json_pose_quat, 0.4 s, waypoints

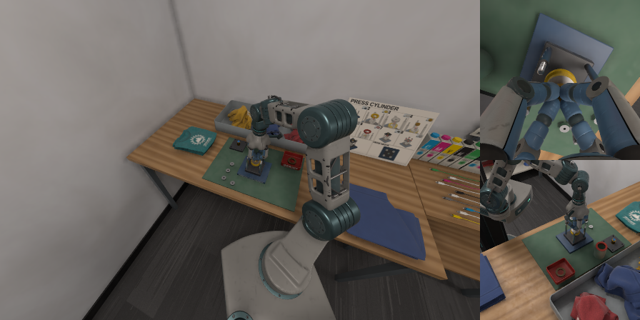R 534 -31 121, 0 0 -100, -59 81 0, 7, tips 0 -13 158, 12 0 156, 0 13 158, -13 0 158. Base. Camera 16 149 733, 64 -12 -76, -18 -98 0
{"arm": {"position": [0.534, -0.031, 0.121], "rotation": [0.001, 0.308, -0.951, 0.001], "gripper": 0.007, "thumb": [0.000, -0.013, 0.158], "index": [0.012, 0.000, 0.156], "middle": [0.000, 0.013, 0.158], "ring": [-0.013, 0.000, 0.158]}, "base": [0.000, 0.000, 0.000]}

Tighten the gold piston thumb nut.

{"arm": {"position": [0.534, -0.029, 0.118], "rotation": [-0.001, -0.117, -0.993, -0.002], "gripper": 0.005, "index": [0.012, 0.000, 0.158], "middle": [0.000, 0.012, 0.157], "ring": [-0.012, 0.000, 0.157]}, "base": [0.000, 0.000, 0.001]}
